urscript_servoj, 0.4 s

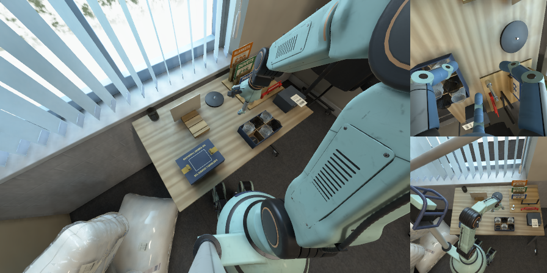R joints 2 10 118 9 30 7, 437 3 170, 21 6 -98, 94 -29 18, 85, tips 0 -51 147, 44 26 147, -43 25 147. Torso joints 226. Base. Camera 35 206 690, 42 -3 -91, -7 -100 0
servoj([0.0337, 0.1738, 2.0682, 0.1549, 0.5250, 0.1252])
rq_move(102)
set_thumb([0.000, -0.051, 0.147])
set_index([0.044, 0.026, 0.147])
set_middle([-0.043, 0.025, 0.147])
set_torso([0.226])
set_base([0.000, 0.000, 0.0000])

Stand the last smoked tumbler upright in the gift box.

servoj([-0.2314, 0.1988, 2.0513, -0.0324, 0.4255, 0.5449])
rq_move(101)
set_index([0.045, 0.026, 0.147])
set_middle([-0.044, 0.025, 0.147])
